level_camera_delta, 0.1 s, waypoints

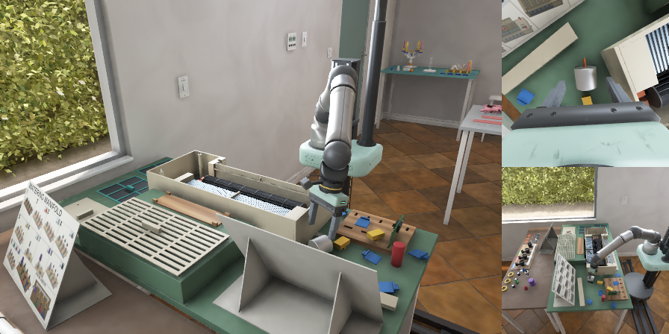R 193 592 911, -15 98 -9, -52 0 86, 78. Base. Camera 688, -1 40 92, 100 2 0

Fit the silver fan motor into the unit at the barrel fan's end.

R500523501501499500500 B500500500
